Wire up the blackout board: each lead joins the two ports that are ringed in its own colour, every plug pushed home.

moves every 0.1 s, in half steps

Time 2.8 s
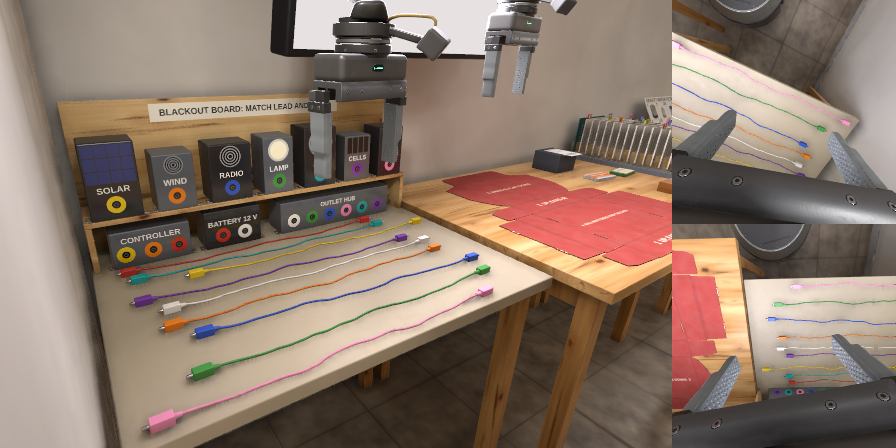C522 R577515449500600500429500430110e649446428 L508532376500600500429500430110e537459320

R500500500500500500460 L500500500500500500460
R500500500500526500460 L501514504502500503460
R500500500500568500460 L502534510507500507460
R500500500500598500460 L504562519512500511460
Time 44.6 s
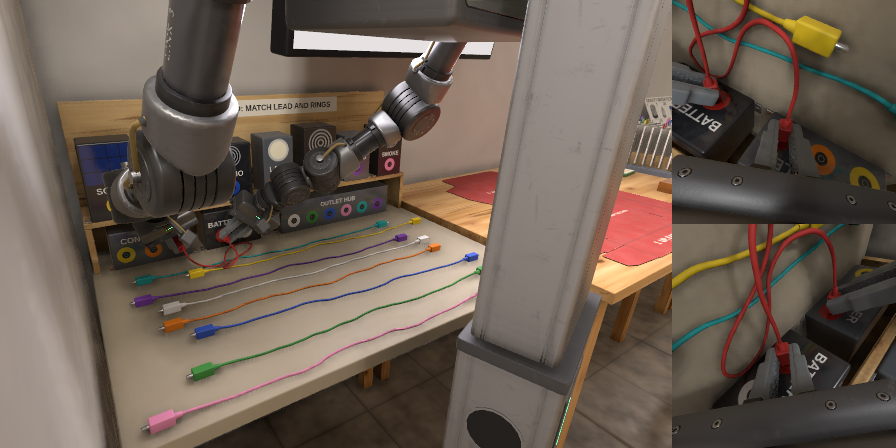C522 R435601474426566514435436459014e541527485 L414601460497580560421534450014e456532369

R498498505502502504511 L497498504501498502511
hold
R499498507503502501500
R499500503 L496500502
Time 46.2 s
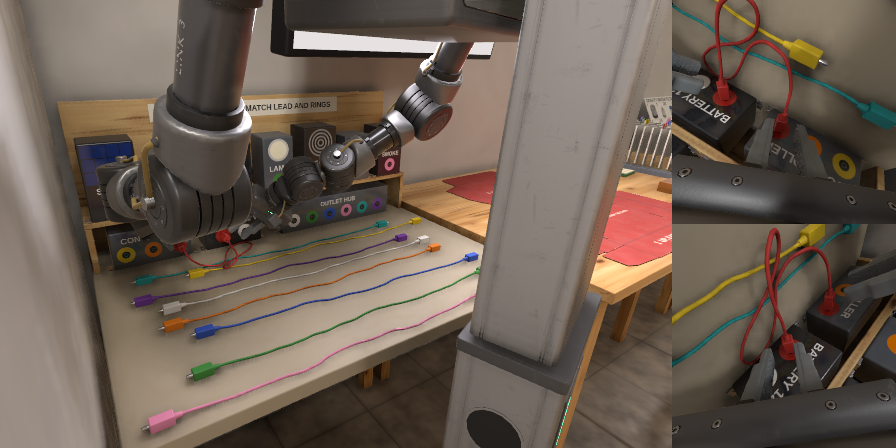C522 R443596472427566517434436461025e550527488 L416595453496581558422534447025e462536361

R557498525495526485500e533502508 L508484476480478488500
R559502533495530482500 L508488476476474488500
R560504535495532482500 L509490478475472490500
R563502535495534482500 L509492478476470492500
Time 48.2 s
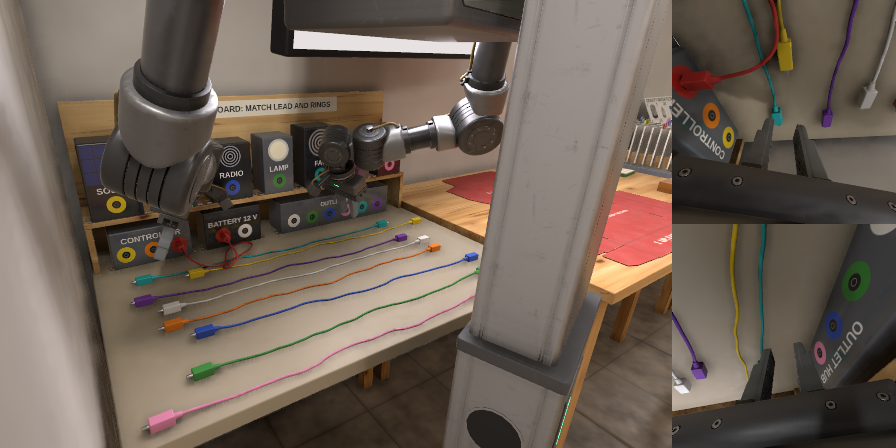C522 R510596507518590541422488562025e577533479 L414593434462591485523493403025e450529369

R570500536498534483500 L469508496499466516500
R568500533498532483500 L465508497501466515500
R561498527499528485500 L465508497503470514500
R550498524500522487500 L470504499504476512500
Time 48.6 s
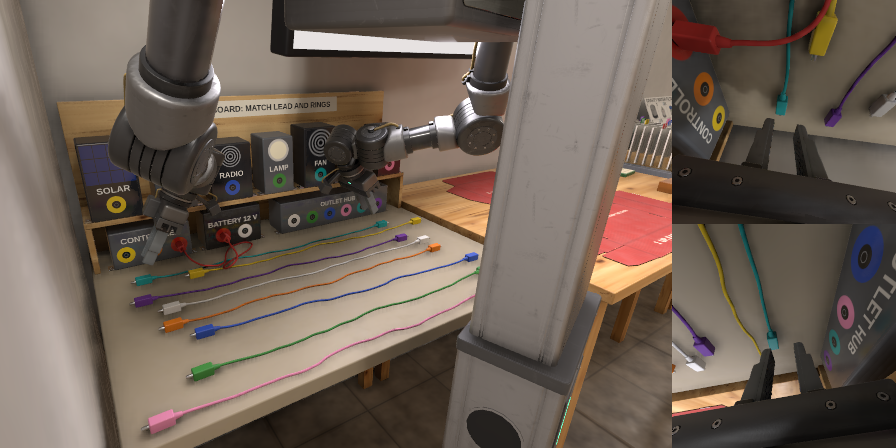C522 R526596515539586532440498580025e578533479 L406595433456586474549498413025e449525377

R527500513500514491500 L484502499501486506500
R509500504
L499500498500500500500
hold
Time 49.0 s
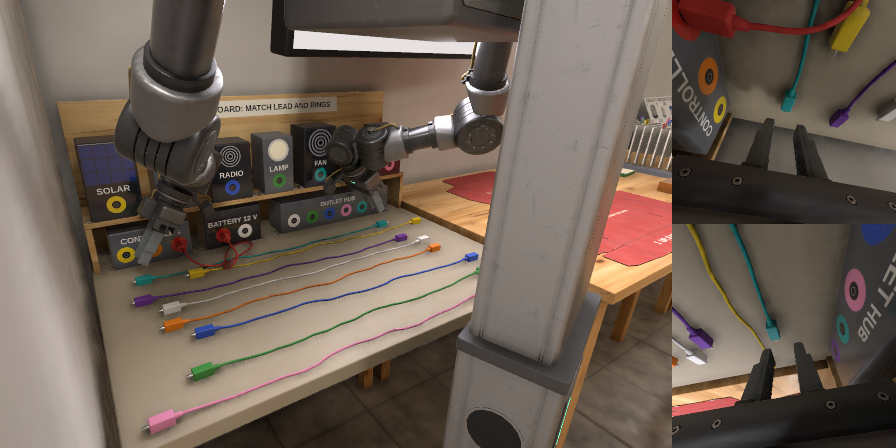C522 R530596517545585529445500583025e578533480 L404596433456585471554500416025e449523379

hold
R507510496500504500500 L500510500
R514522493500510500500 L500522500
R516532492500512500500 L500532500
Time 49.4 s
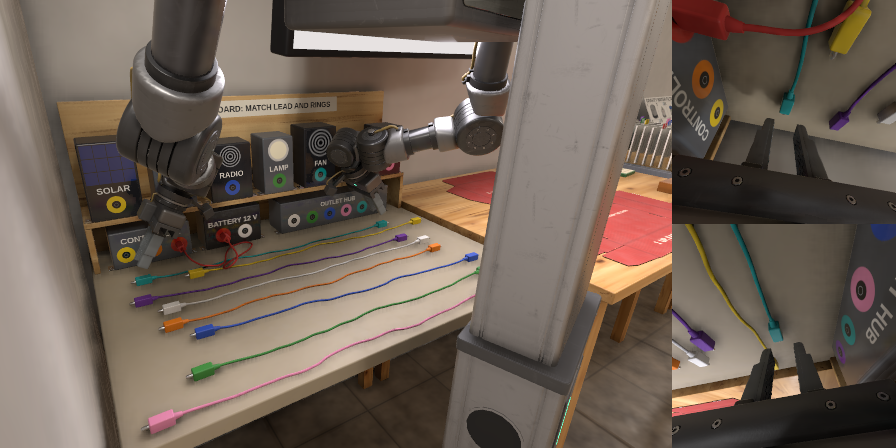C522 R531598516546585528447500585025e578533479 L404598433456585471554500416025e450523380

R512532494500510500500 L500536500
R507532496500506500500 L500536500
R503532496 L501532502
R499524498 L500522500
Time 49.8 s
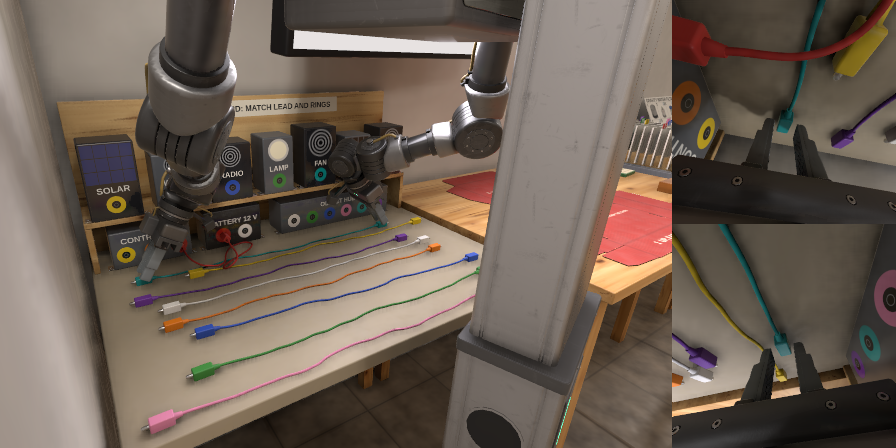C522 R533605515547584526452500588025e576535476 L404605433456585471554499416025e453521386

R500518500 L500516500
hold
hold
hold
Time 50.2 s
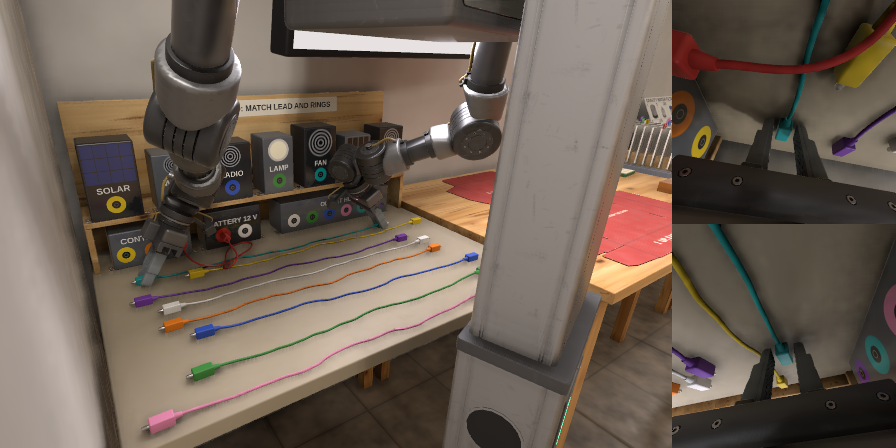C522 R533607515547584526452500588025e575535475 L404607433456585471554500416025e454520388

R500500500500500500475 L500500500500500500475
hold
hold
hold
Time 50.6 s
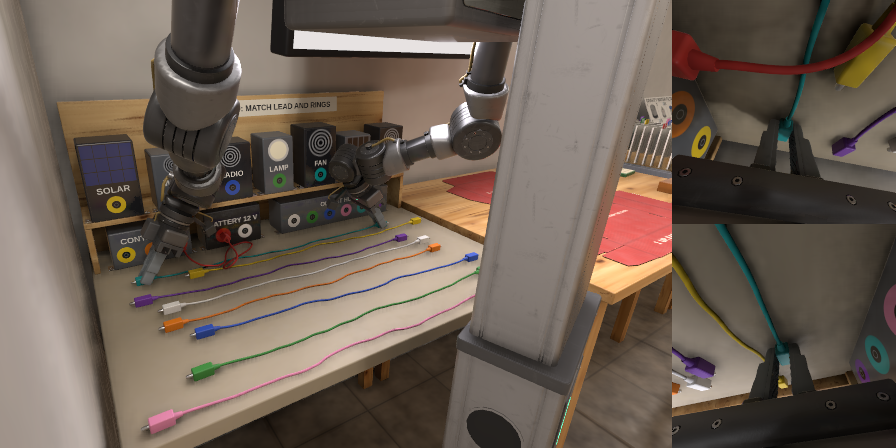C522 R533607515547584526452500588014e575535475 L404607433456585471554500416014e454520388

hold
hold
R507478496 L505478497
R516456492 L515456495
R533438486 L534448487500496500500
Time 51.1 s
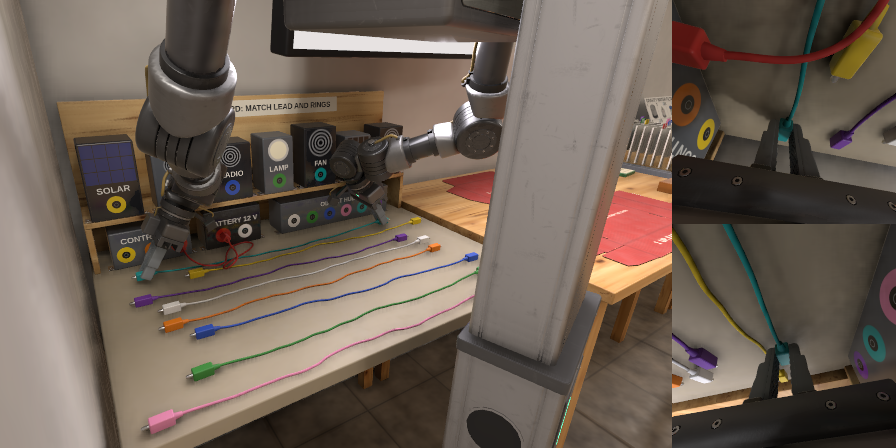C522 R534603514547585526451500587014e578534476 L405603433456585472554500416014e453523383

R546434481e566488502 L551452481500490500500
R558436477e573484499 L562456477500486500500
R562442477 L566460476497484499500
R568452475 L571468473497482499500
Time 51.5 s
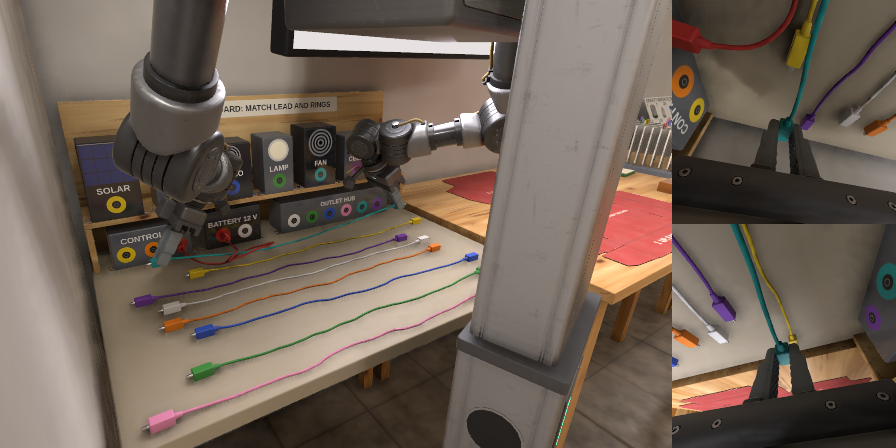C522 R544590510546585526451500587014e593531477 L417594429458585469560500420014e451527374

R573460472 L577474470497482499500
R576468468 L581478470500482500500
R574474469 L578480472500484500500e503510479
R560482476 L562486477498486501500e505510484
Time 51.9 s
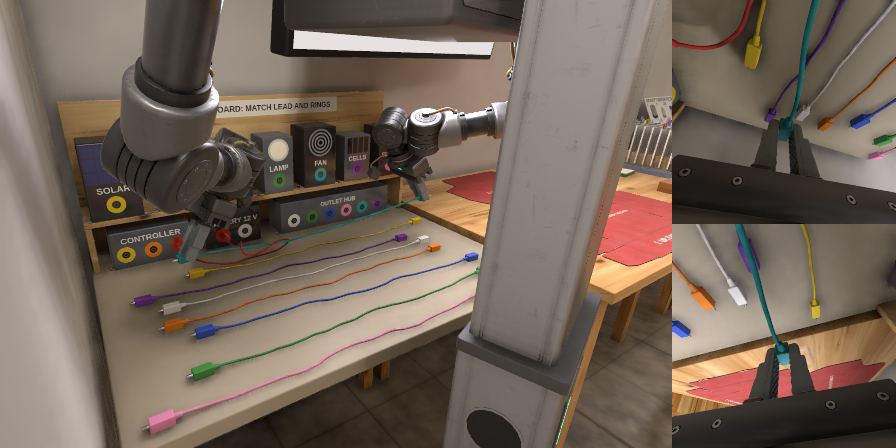C522 R559583504546585526451500587014e608525475 L433589423462585464569500428014e450529369

R539488485 L541490484497490499500e505506493
R519494493 L521496492
hold
hold
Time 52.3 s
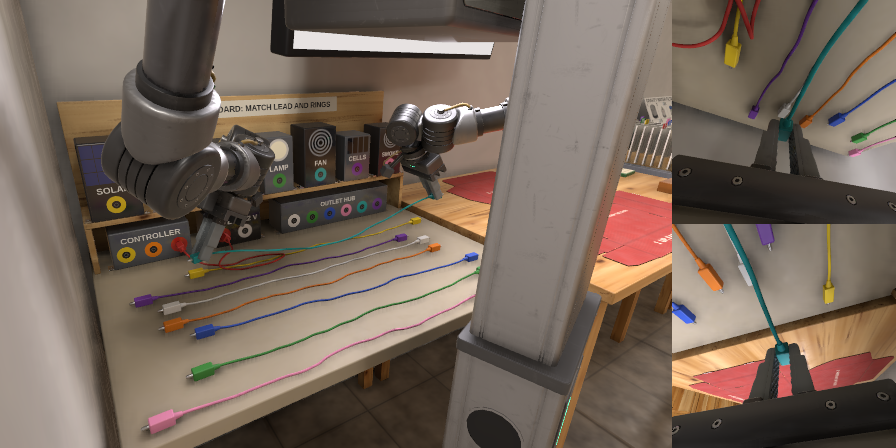C522 R565581502547585526452500587014e614522474 L438588421464585461572499431014e451530368

hold
hold
hold
hold
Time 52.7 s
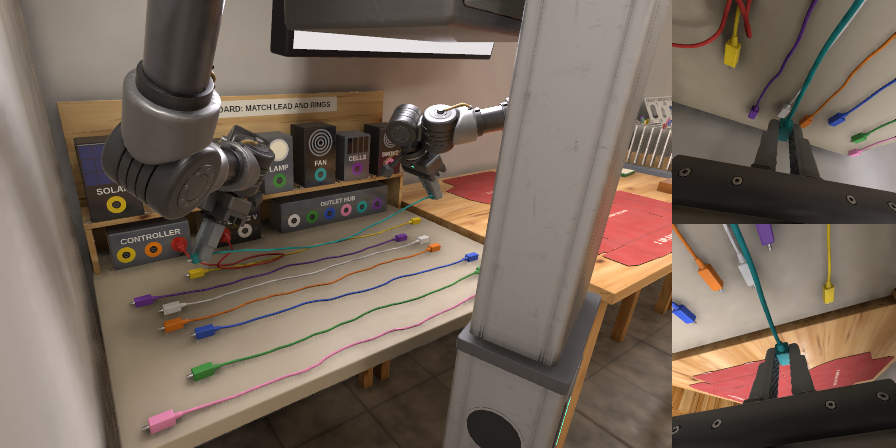C522 R565581502547585526452500588014e614522474 L438588421464585461572499431014e451530368

hold
hold
hold
hold
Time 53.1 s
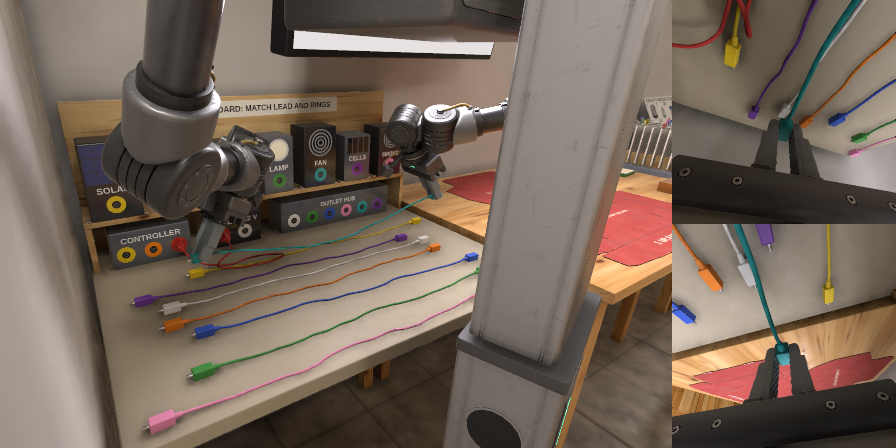C522 R565581502547585526452500587014e614522474 L438588421464585461572499431014e451530368

hold
hold
hold
hold
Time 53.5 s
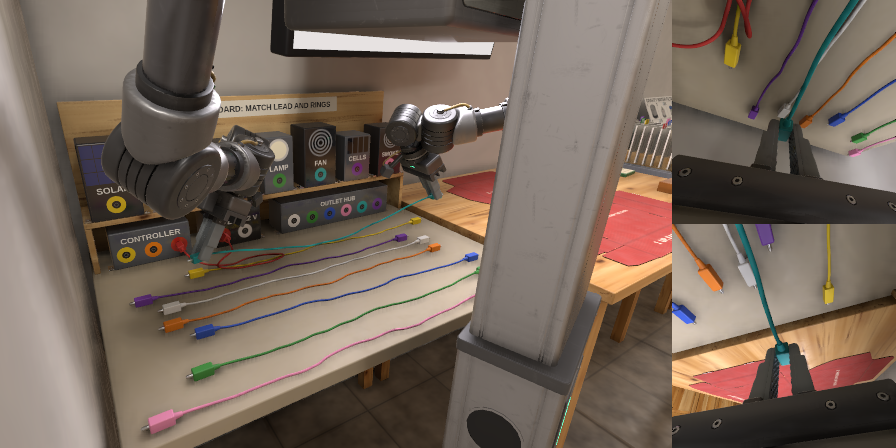C522 R565581502547585526452500588014e614522474 L438588421464585461572499431014e451530368

hold
hold
hold
hold
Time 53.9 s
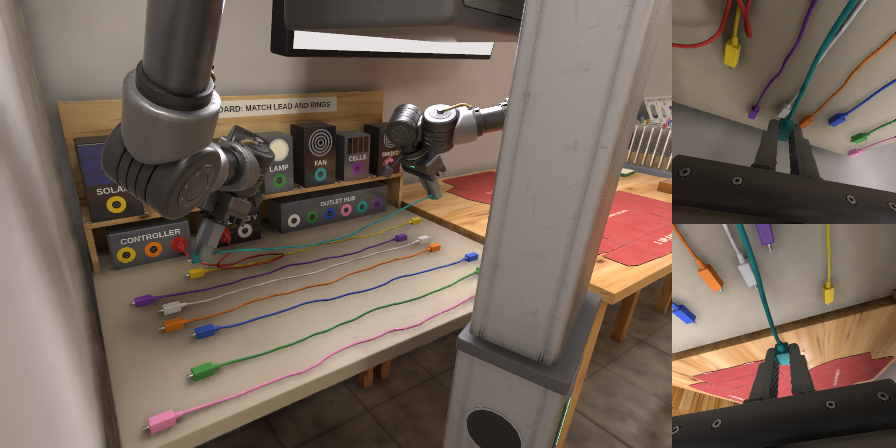C522 R565581502547585526452500587014e614522474 L438588421464585461572499431014e451530368

hold
R496500500502494504500 L496502509503504501500
R489502501502486508500 L491502522505508502500
R481502503503476510500 L483504542510516502500
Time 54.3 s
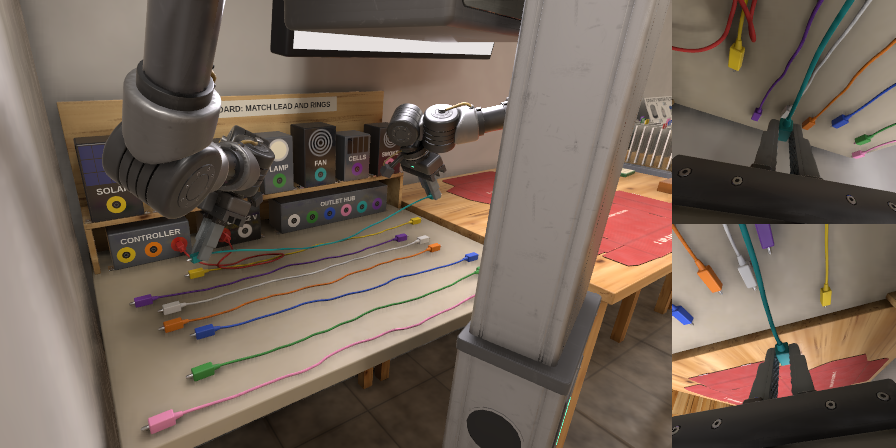C522 R564581502544585528448498585014e615522475 L437588423463585464571501429014e451529369

R475500504504470512500 L477504556513522503500
R465496502504468512500 L476502564511526504500
R459496498503466510500 L480498562509528504500
R448494495504464507500 L485494559506528504500
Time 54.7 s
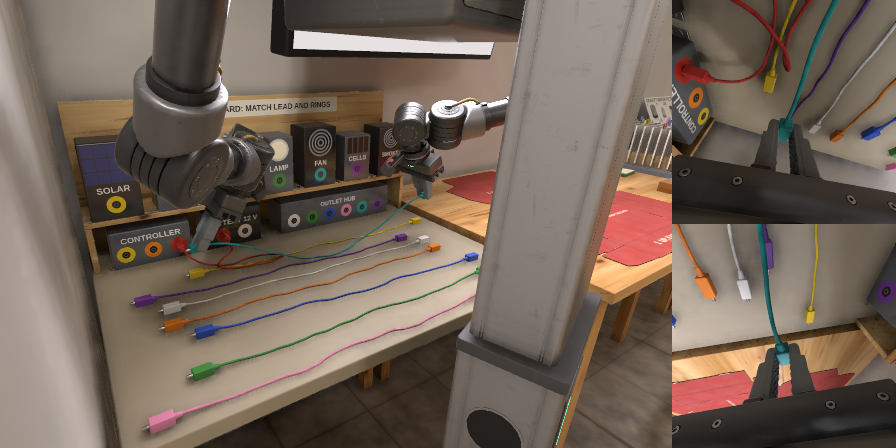C522 R557581502530587539430492571014e616518479 L433588436456587477557507418014e453528373

R441492490504464503500 L490488552502528504500
R428488487502464499500 L499480547496528504500
R423488485498466496500 L510474542490526503500
R419490483498466496500 L519474537489524501500
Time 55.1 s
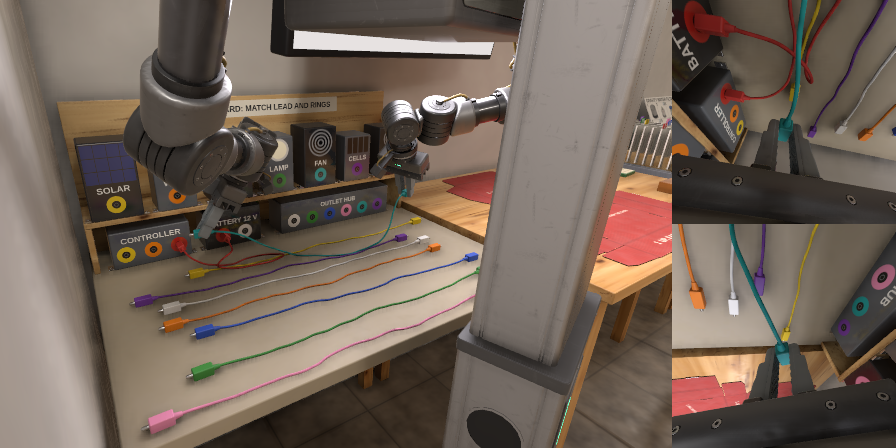C522 R543579500519587546415491552014e609519485 L433585445450585484540506409014e453525379

R419492481498464496500 L528476537488524499500
R427496485499466498500 L528484542492524497500
R437500487499472498500 L527492549496522496500
R462500492500482500500 L515498535498514496500
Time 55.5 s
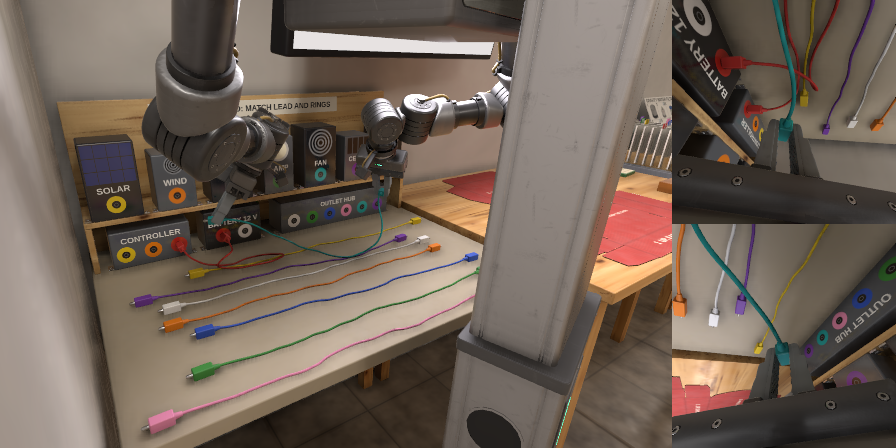C522 R528578497510586549405493530014e599523487 L438581454449585487524500403014e457523386

hold
L500500500
hold
hold
